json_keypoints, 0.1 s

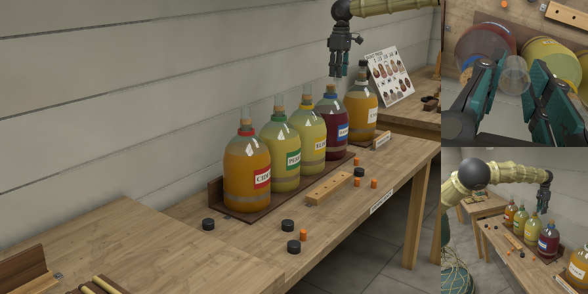R 824 -414 400, 0 1 -100, -9 100 1, 30. Base. Camera -131 1107 770, 69 -63 -36, -68 -73 -3
{"arm": {"points": [824.2, -415.3, 520.1, 826.5, -438.8, 399.8, 822.2, -388.8, 400.5]}, "base": [0.0, 0.0, 0.000]}

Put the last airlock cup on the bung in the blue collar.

{"arm": {"points": [858.3, -443.9, 537.6, 860.9, -466.6, 417.4, 857.0, -419.9, 417.7]}}
